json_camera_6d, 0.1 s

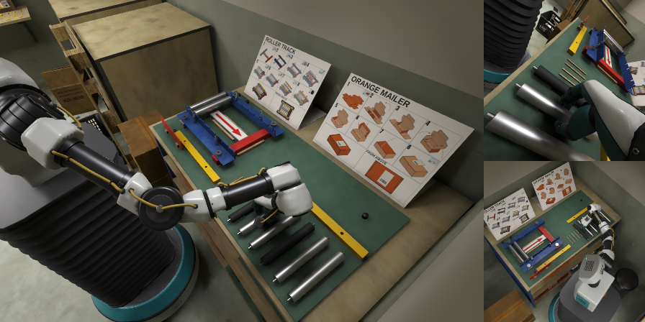R 74 179 828, 6 69 73, -57 -57 59, 26, tips 15 26 124, 24 67 126, 6 67 126, -10 41 66, -21 39 59. Base. Camera 757, -6 -68 -73
{"arm": {"position": [0.074, 0.179, 0.828], "rotation": [-0.817, 0.453, -0.356, -0.572, -0.570, 0.589], "gripper": 0.026, "thumb": [0.015, 0.026, 0.124], "index": [0.024, 0.067, 0.126], "middle": [0.006, 0.067, 0.126], "ring": [-0.010, 0.041, 0.066], "little": [-0.021, 0.039, 0.059]}, "base": [0.000, 0.000, 0.000]}

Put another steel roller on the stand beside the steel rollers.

{"arm": {"position": [0.074, 0.180, 0.828], "rotation": [-0.818, 0.453, -0.355, -0.572, -0.570, 0.590], "gripper": 0.023, "thumb": [0.015, 0.029, 0.124], "index": [0.024, 0.066, 0.125], "middle": [0.006, 0.065, 0.124], "ring": [-0.010, 0.041, 0.066], "little": [-0.021, 0.039, 0.059]}, "base": [0.000, 0.000, 0.000]}
